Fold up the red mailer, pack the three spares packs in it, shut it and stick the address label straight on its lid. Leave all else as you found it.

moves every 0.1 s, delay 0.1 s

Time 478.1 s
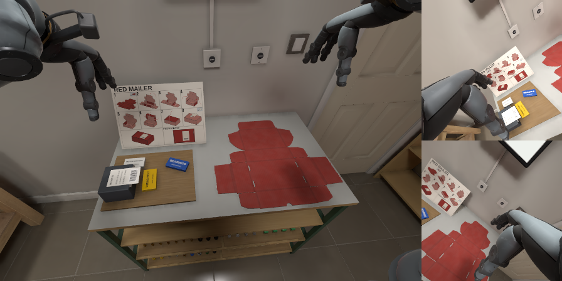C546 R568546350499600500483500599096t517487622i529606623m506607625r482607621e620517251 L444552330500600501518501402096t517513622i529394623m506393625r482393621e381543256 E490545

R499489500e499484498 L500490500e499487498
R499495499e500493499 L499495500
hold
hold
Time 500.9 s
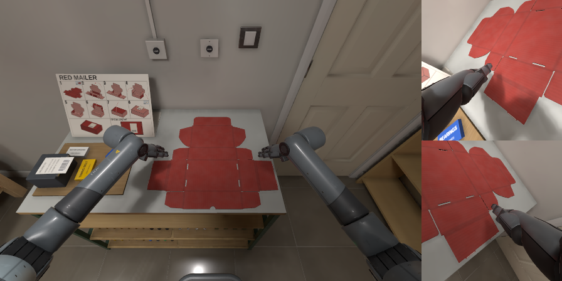C550 R570664348512596474459529587027t558603574i533640600m506653601r478644597e595609253 L439663349488596473460471413027t558397574i533360600m506347601r478356597e408607255 E500550

R500506499 L500505499
R500505499 L500505499
R500505499 L500505499
R500506499 L500505499
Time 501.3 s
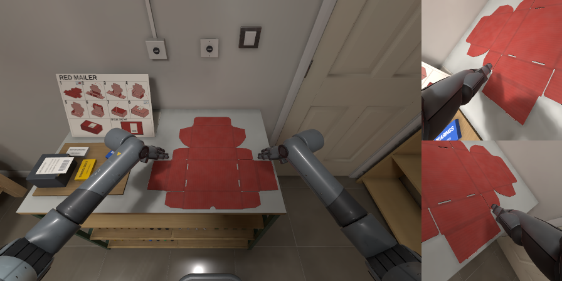C550 R570666347512596474459529587027t558603574i533640600m506653601r478644597e595609253 L439666348488596473460471413027t558397574i533360600m506347601r478356597e408607255 E500550

R500506499 L500506499
R500505499 L500506499
R500505499 L499505499
R499506499 L499505499
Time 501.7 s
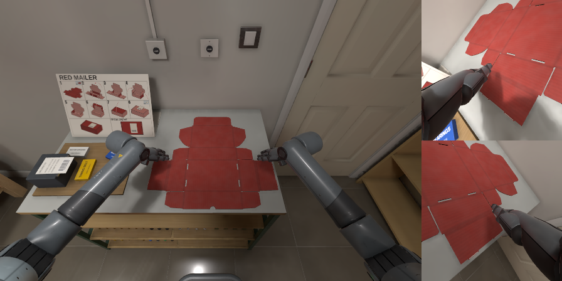C550 R570669347512596474459529587027t558603574i533640600m506653601r478644597e594610252 L439668348488596473460471413027t558397574i533360600m506347601r478356597e409608254 E500550

R499506499 L500506499
R500505499 L500506499
R500505499 L500505499
R500505499 L501505499
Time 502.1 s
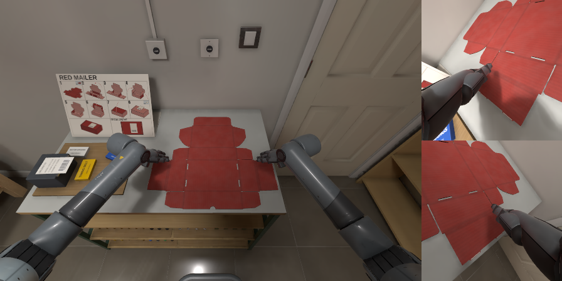C550 R570672346512596474459529587027t558603574i533640600m506653601r478644597e594610252 L439671347488596473460471413027t558397574i533360600m506347601r478356597e409608254 E500550

R500506499 L501506499
R500506499 L500506499m500501502
R500500500 L500500500500500500500m500501502
Lm500501502
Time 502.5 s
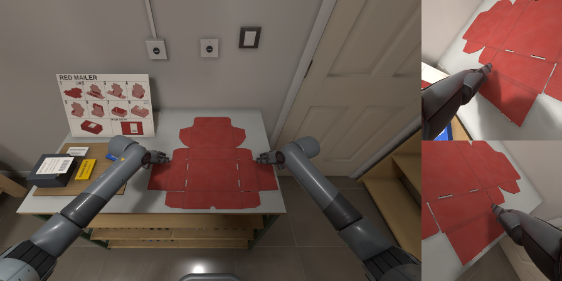C550 R570673347512596475459528587027t558603574i533640600m506654600r478644597e594610252 L439672348488596475460472413027t558397574i533360600m506347601r478356597e409609254 E500550

Rm500499502
hold
hold
Rm500499500
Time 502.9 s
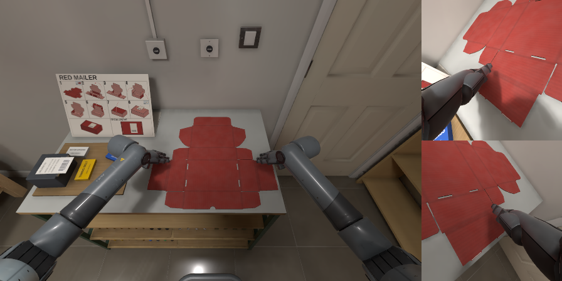C550 R570672346512596474459528587027t558603574i533640600m506654601r478644597e594610252 L439672348488596474460472413027t558397574i533360600m506347601r478356597e409609254 E500550

hold
R500502500m500500499 L500502500
R500504499m500499501 L500504500
R500504499m500498502 L500505499
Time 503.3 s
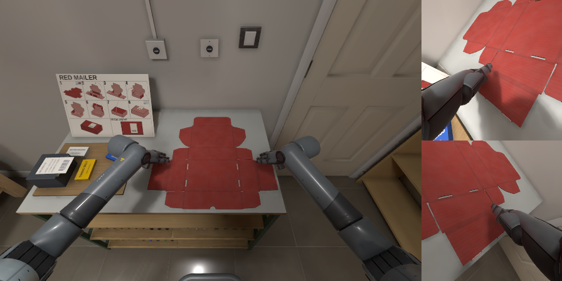C550 R570673346512596474459528587027t558603574i533640600m506654600r478644597e594610252 L439672348488596474460472413027t558397574i533360600m506347601r478356597e410609254 E500550

Ri500499500
R500503500i500502497
Rm500499502
Rm500499502 Lm500502502
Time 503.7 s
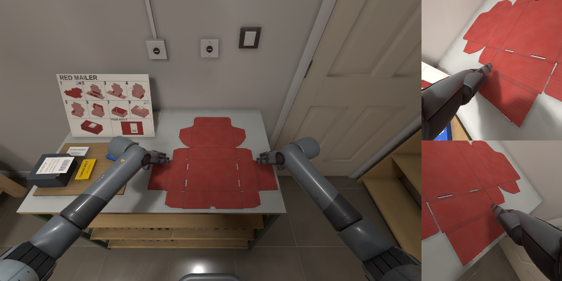C550 R570673347512596475459527587027t558603574i533640601m506654600r478644597e594611252 L439672348488596475459473413028t558397574i533360600m506346600r478356597e410609254 E500550

R500502495498500499500i500503495m500497504 L499502495
R500501487497500499500i500504495 L498502486497501501500m500503503
R499501478i500504494m500496505 L498501477
R500501470i500503494 L498501470i500498496m500504505
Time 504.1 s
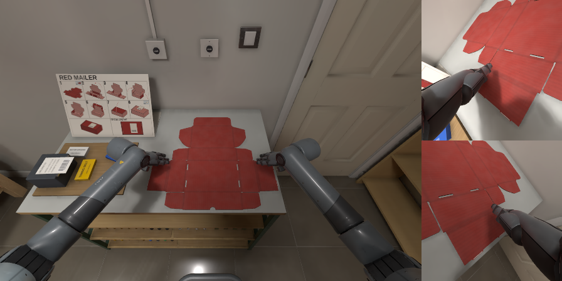C550 R570673343512596474460528587028t558603574i533641598m506655599r478644597e595611247 L439672344488596475459472413028t558397574i533359599m506345599r478356597e408609248 E500550

R500501466i500503496m500495506 L499502466i500497496
R500502466i500501498 L500502466m500505505
R500502466i500499501 L499501467i500498497m500505506
R500502467i500498502 L499501467i500499498m500505506
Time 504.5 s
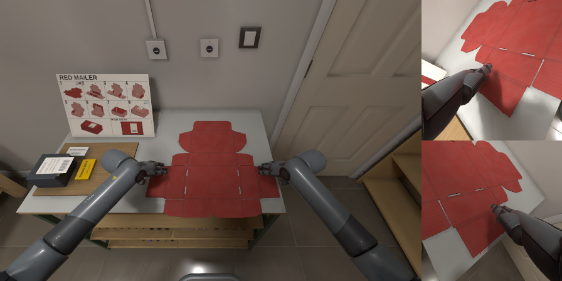C550 R569673330512596475460528587030t558603574i534644594m506654600r478644597e598611234 L438672331488596475459472413028t558397574i533359599m506346600r478356597e404609236 E500550

R500502467m500495505 L499502467i500500499
R500502466 L499501467i500498497
R500502472m500495506 L500501472m500505505
R500502481 L500502481
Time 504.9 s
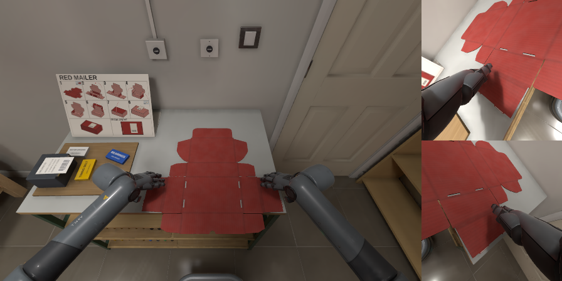C550 R569673316512596475460528587028t558603574i533643596m506653601r478644597e600609222 L438672317488596475459472413027t558397574i533361601m506347601r478356597e402607224 E500550

R500502487 L500502488
R500502489m500496504 L499502489
R500502491 L499502491
R500502494498500499500 L499502495498500501500
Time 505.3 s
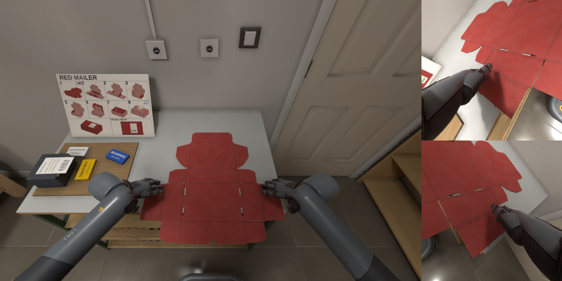C550 R569673310512596474460528587028t558603574i533643596m506654601r478644597e600608217 L438672311488596475459472413027t558397574i533360600m506347601r478356597e401606220 E500550

Rm500495505 L500502498
hold
Lm500504505
R500492504m500495505 L499492504
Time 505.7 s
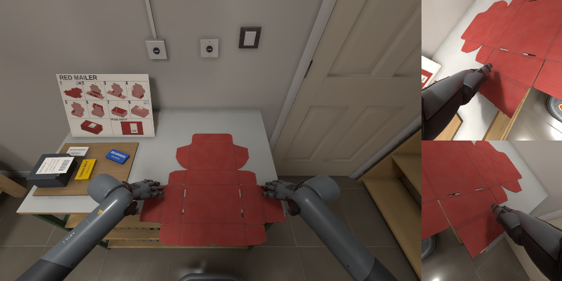C550 R569673310512596474460528587028t558603574i533643596m506653601r478644597e600608217 L438672311488596475459472413027t558397574i533360600m506347601r478356597e401606220 E500550

R499477511m500495505 L499477511i500496496
R502478521501498501500m500499501 L501475508500504500500m500501502
R506493529504494504500m500503497 L504486495502511497500m500497497
R509505532507491506500m500504496 L505496485504514496500i500499498m500497496
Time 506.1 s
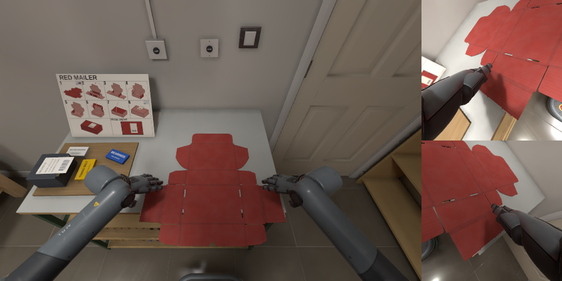C550 R570666316512596476458527586026t558603574i533643596m506649605r478644597e602608224 L439665313487596475455472415027t558397574i533357597m506350605r478356597e398604221 E500550

R510508532508490506500m500503497 L505498482505515496500i500500499m500497497
R510509532508490506500 L506499482505516496500i500501500
R509510533508491506500 L505499483504516496500m500497496
R509510534509491506500 L505500484504515495500
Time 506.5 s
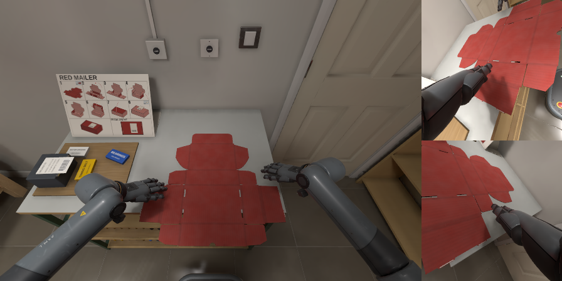C550 R574670331506599487443513581028t558603574i533643596m506652602r478644597e603607234 L441664306488598485435481427028t558397574i533358596m506347602r478356597e394598215 E500550

R510509533509490506500 L505500484504515495500i500499500m500501500
R510509532509490506500 L506502481504515495500m500501501
R510509532508491506500 L508505479504515495500
R508510530508491506500 L510510477503516494500
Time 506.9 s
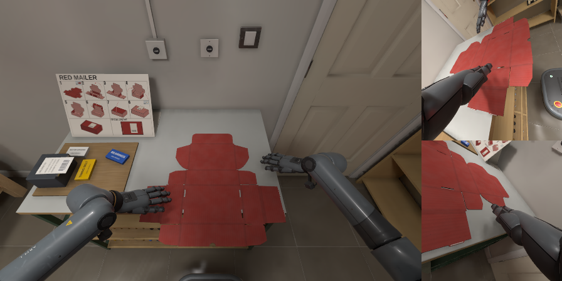C550 R578674346497600500431498572028t558603574i533643596m506652602r478644597e603606246 L444664298493600494418491443029t558397574i533357596m506347601r478356597e389591211 E500550

R505511527508491507500 L511513475502516494500
R501512523507491508500 L511515474502515494500e497493496
R499512520507491508500 L512515474502515494500
R498513518507492508500 L512515474502515494500
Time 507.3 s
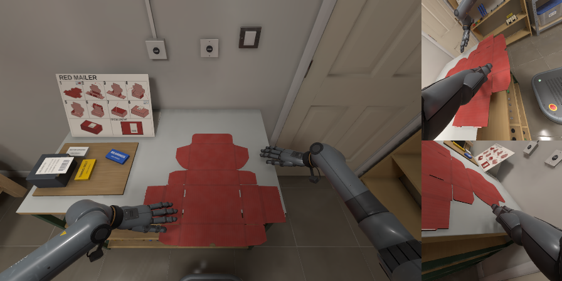C550 R579679357485598510423483561028t558603574i533643596m506652602r478644597e597605260 L449670288501600499407500464029t558397574i533357596m506347602r478356597e387587209 E500550

R499513518507492508500 L511515475502515494500
R497510513505494506500 L508516481501512495500
R497505505502497503500 L504518492
L501520498
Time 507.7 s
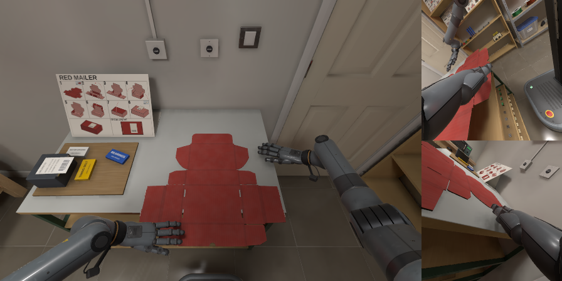C550 R577684364474595516420470551028t558603574i533643596m506652602r478644597e589601274 L453677278508600501402508483029t558397574i533357596m506347602r478356597e387587210 E500550

L501519499
L500519499
L500520499
R491501501 L499517499r500501501
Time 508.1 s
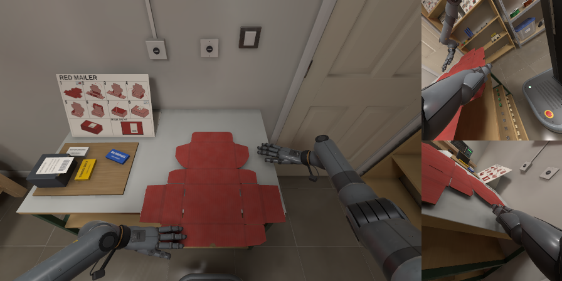C550 R577684364474595516420469551028t558603574i533643596m506652602r478644597e589601275 L453686279508600501402508483029t558397574i533357596m506347601r478355596e390592212 E500550

R476501501500499500500 Lr500501502
R465500501
R461500501501499500500 Lr500502502
R460501501501498501500
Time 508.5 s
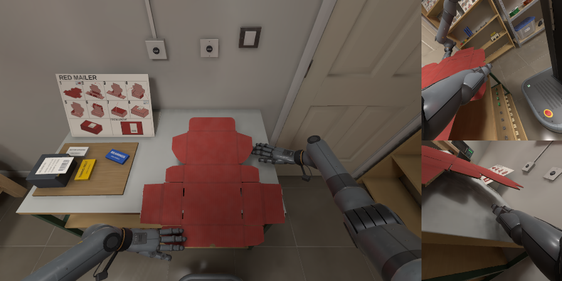C550 R566684364474595515419470550028t558603574i533643596m506652602r478644597e587605270 L453689278508600501402509483029t558397574i533357596m506347601r478355596e390593212 E500550

R461501502 L500501501r500501502
R469500502500498501500 L501497501500500500500r500502502
R484499500 L502490501500499499500
R495498500501499501500 L502485500500498498500r500501501
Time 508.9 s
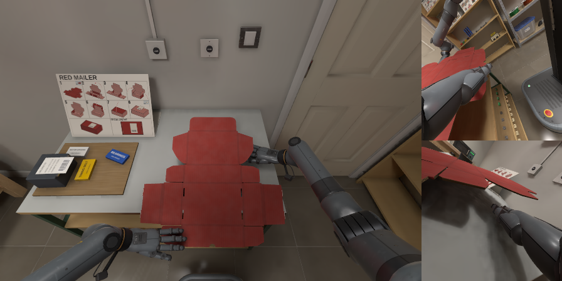C550 R552684365472595515418468548028t558603574i533643596m506652602r478644597e583607270 L454687278509600501402509483029t558397574i533357596m506347601r478356598e390592211 E500550

R499499500i500499501 L503484500500497498500
R498498501 L504484500500497498500r500499500
R497498501501499501500i500499501 L503484500500498498500r500499499
Ri500501500 L508487508501496497500
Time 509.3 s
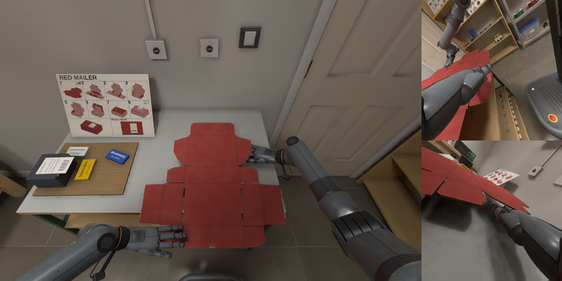C550 R550684365471594516418467547027t558603574i533642597m506652602r478644597e582607270 L455681278512599502403512479029t558397574i533357596m506347601r478356597e388588209 E500550

L520491524501493496500r500499498e511517503
L529495535501491496500r500498497e519529509
Ri500501499 L531496538501491496500e521530512
L529501538502491496500
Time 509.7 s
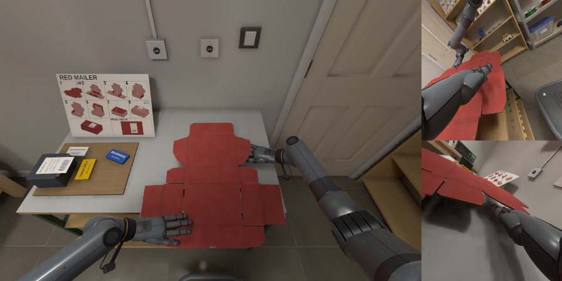C550 R550683365471594516418466546028t558603574i533643597m506652602r478644597e583607270 L464677289517598505407518469029t558397574i533357596m506347601r478358600e395598213 E500550

L528509537502491496500
R500498499i500499501 L521516528502493497500
R500496498501498499500i500499500 L510521513r500497497
R501495498502497499500i500499500 L502524502501499499500
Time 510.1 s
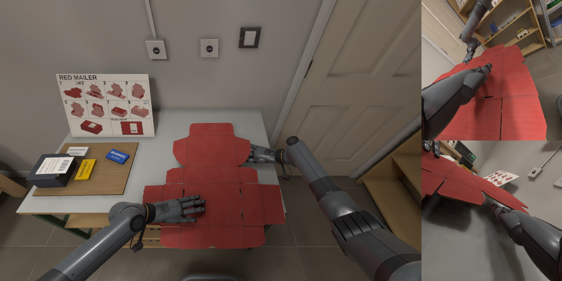C550 R550683365471594516418467546028t558603574i533643597m506652602r478644597e583608269 L475682303521597509411523460029t558397574i533357596m506347601r478357600e403608219 E500550

R501494498502497499500 L499526498r500499498
R500495499 L499522498r500501501
Ri500499501 L499515498i500500499r500502502
Li500502502m500504505
